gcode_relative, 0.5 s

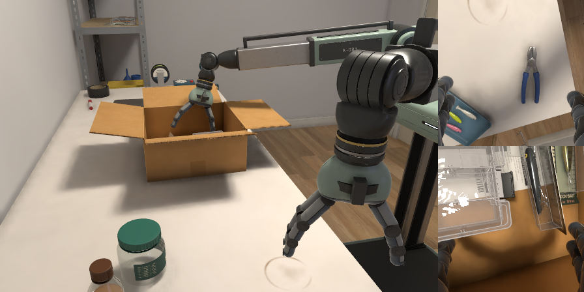R 727 -323 74, 30 20 -93, 95 -4 30, 126, tips 0 -75 146, 12 74 147, -12 74 147. L 628 503 192, 0 0 -100, -92 39 0, 126, tips 0 75 145, 12 -74 147, -12 -74 147. Camera 880 847 528, -19 -89 -41, -98 21 0

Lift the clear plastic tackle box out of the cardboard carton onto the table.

T1 G91 G1 X-20.5 Y49.8 Z35.7 A4.5 B6.1 C1.9 S126.1
T2 G91 G1 X0.1 Y-0.1 Z0.0
